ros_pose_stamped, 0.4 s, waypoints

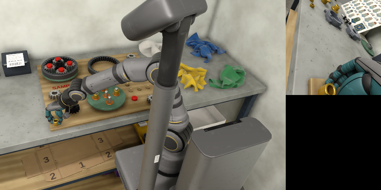R 335 383 30, 0 0 -100, 66 75 0, 15, tips 13 25 105, 20 53 105, 5 52 105. Base. Camera -464 419 814, 69 -35 -63, -38 -92 10
pose: {position: {x: 0.3352, y: 0.3827, z: 0.0305}, orientation: {x: -0.353, y: -0.936, z: 0.002, w: 0.002}}
gripper: {position: 0.0148}
thumb: {thumb_x: 0.0130, thumb_y: 0.0249, thumb_z: 0.1046}
index: {index_x: 0.0203, index_y: 0.0528, index_z: 0.1051}
middle: {middle_x: 0.0055, middle_y: 0.0518, middle_z: 0.1054}
base: {forward: 0.0000, left: 0.0000, turn_left: 0.000}

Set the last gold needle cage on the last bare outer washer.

pose: {position: {x: 0.3377, y: 0.3698, z: 0.0752}, orientation: {x: -0.353, y: -0.936, z: 0.002, w: 0.002}}
gripper: {position: 0.0002}
thumb: {thumb_x: 0.0140, thumb_y: 0.0389, thumb_z: 0.1007}
index: {index_x: 0.0191, index_y: 0.0467, index_z: 0.1033}
middle: {middle_x: 0.0053, middle_y: 0.0438, middle_z: 0.1024}
base: {forward: -0.0001, left: 0.0000, turn_left: 0.000}
